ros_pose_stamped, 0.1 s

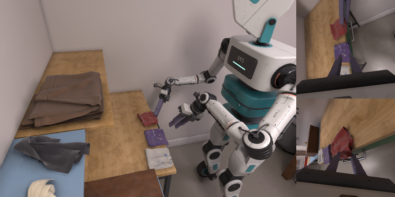R 489 -227 770, 51 61 -60, -24 -57 -78, 43. L 445 3 870, 46 -32 -83, -88 -4 -47, 31. Base. Camera 764 756 1575, -18 -81 -55, -98 20 3
right_pose: {position: {x: 0.4894, y: -0.2272, z: 0.7701}, orientation: {x: -0.867, y: 0.224, z: -0.190, w: 0.403}}
right_gripper: {position: 0.0431}
left_pose: {position: {x: 0.4450, y: 0.0030, z: 0.8700}, orientation: {x: -0.663, y: 0.689, z: -0.287, w: 0.057}}
left_gripper: {position: 0.0307}
base: {forward: 0.0000, left: 0.0000, turn_left: 0.000}

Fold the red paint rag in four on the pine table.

right_pose: {position: {x: 0.4897, y: -0.2316, z: 0.7741}, orientation: {x: -0.867, y: 0.224, z: -0.190, w: 0.403}}
right_gripper: {position: 0.0331}
left_pose: {position: {x: 0.4450, y: 0.0030, z: 0.8699}, orientation: {x: -0.663, y: 0.689, z: -0.287, w: 0.057}}
base: {forward: 0.0001, left: 0.0000, turn_left: 0.000}
